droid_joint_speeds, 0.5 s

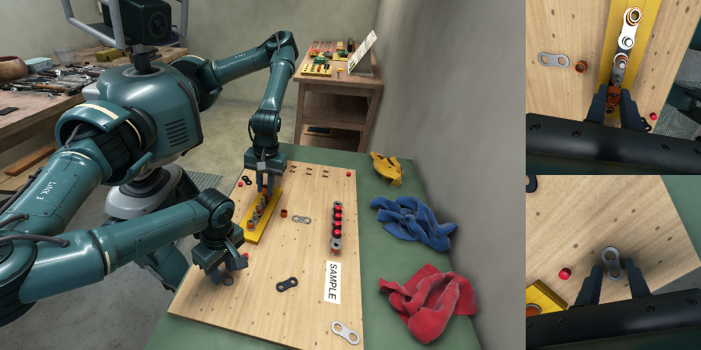R joints 104 72 -120 134 -98 75 -93, 315 -272 887, -1 0 -100, -43 -90 0, 35. L joints 114 9 -113 108 -72 66 -6, 355 -17 949, 0 0 -100, -99 11 0, 20. Torso joints 382. Base. Camera 492 -609 1444, -19 78 -59, 97 24 1

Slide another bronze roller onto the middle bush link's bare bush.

[0.00, 0.00, 0.00, 0.00, 0.00, 0.00, 0.00, 0.69, -0.03, -0.03, -0.02, 0.02, -0.04, -0.04, 0.05, 1.00, 0.000, 0.000, 0.000, 0.000]
